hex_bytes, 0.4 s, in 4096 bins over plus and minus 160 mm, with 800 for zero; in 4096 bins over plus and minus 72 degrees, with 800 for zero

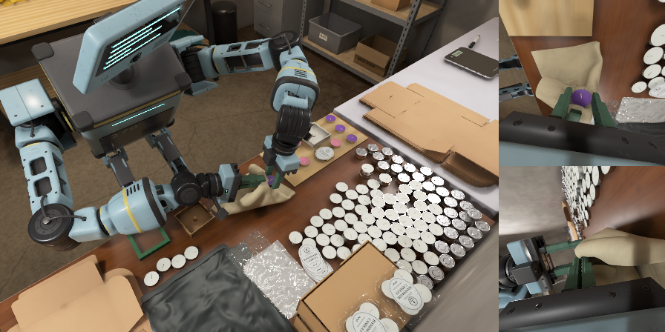R 18 682 536, 92 25 31, -24 97 -8, 3. L 53 690 545, -20 98 -7, 41 2 -91, 36. Base. Camera 789, -1 76 65, 100 2 0

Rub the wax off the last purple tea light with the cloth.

800800800800800800F6980D7B38128067F9AA0B6A800800800
